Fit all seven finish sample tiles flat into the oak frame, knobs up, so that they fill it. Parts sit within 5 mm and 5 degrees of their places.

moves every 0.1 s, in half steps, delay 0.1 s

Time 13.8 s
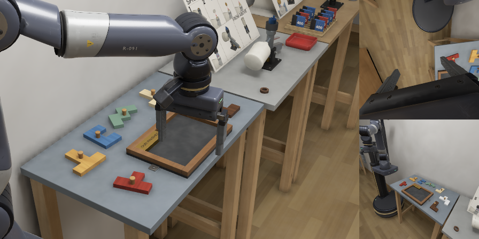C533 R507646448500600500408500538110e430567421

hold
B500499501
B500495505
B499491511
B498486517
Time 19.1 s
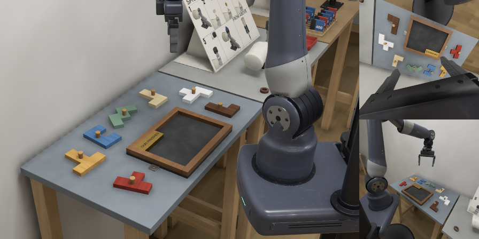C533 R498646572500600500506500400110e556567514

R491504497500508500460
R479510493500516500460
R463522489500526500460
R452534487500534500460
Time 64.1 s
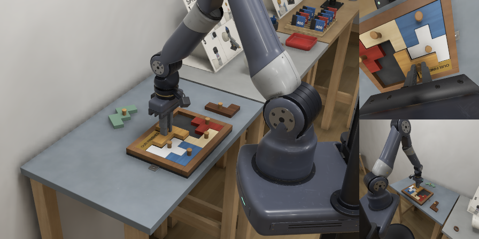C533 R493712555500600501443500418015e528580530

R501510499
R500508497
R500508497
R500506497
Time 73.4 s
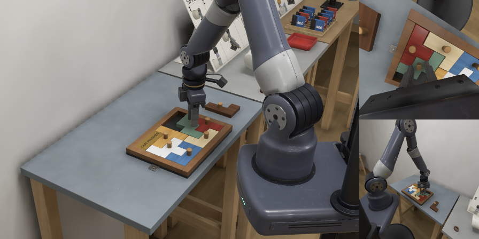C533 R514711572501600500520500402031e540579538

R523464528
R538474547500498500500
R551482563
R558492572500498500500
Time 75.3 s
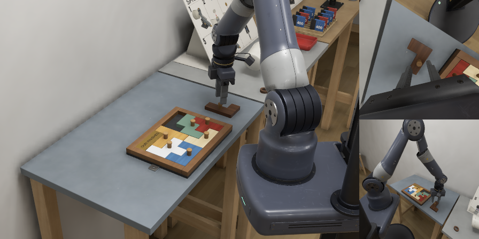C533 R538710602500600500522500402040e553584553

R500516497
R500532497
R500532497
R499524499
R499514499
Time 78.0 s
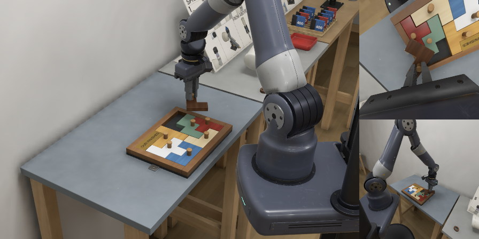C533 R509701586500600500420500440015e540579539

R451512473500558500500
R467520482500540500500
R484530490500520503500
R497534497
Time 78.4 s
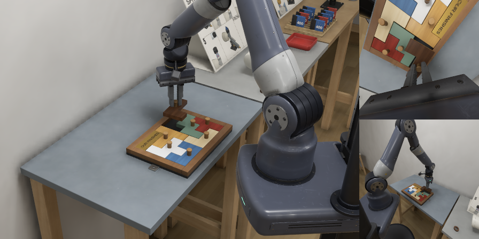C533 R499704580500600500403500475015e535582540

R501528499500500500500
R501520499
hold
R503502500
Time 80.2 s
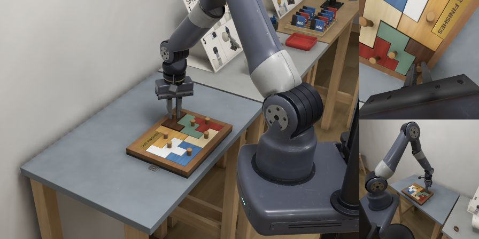C533 R499714580500600500403500476015e531586544

hold
hold
hold
R501500499500500500516
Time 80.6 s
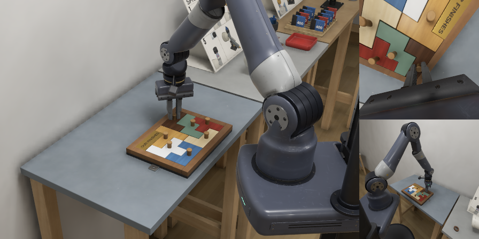C533 R499715580500600500403500476015e531586544

hold
hold
hold
R500488500
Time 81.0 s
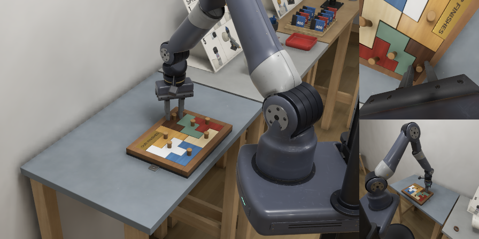C533 R500715580500600500403500476031e531587544

R500468500
R503446497500500500510
R507426496
R513412493
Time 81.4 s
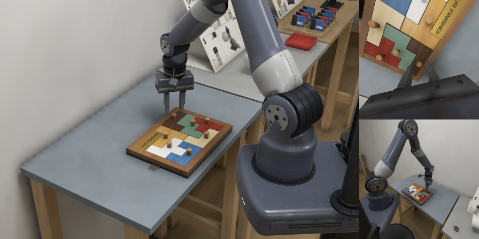C533 R500704580500600500403500476041e536581539

R520410488
R521420487
R520438488
R513462493
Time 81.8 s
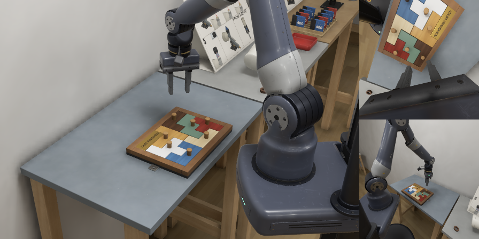C533 R504687577500600500403500476041e545573529

R506484497
hold
hold
hold
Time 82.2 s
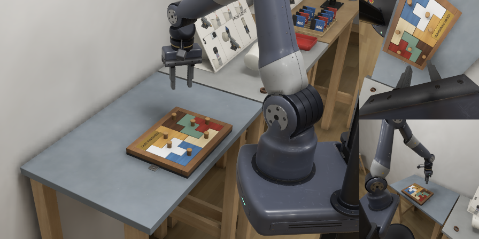C533 R505685577500600500403500476041e547572527

hold
hold
hold
hold
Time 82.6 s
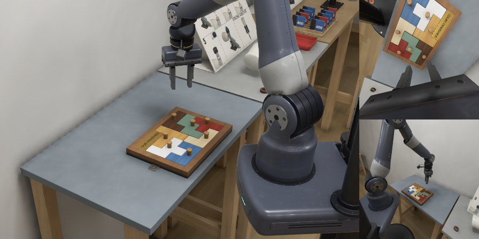C533 R505685577500600500403500476041e546572528

hold
hold
hold
hold
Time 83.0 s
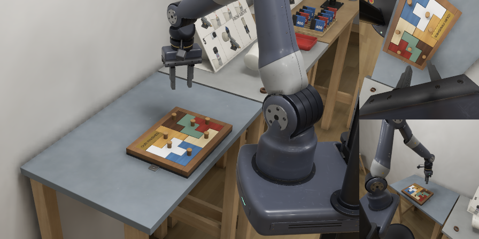C533 R505685577500600500403500476041e546572528

done
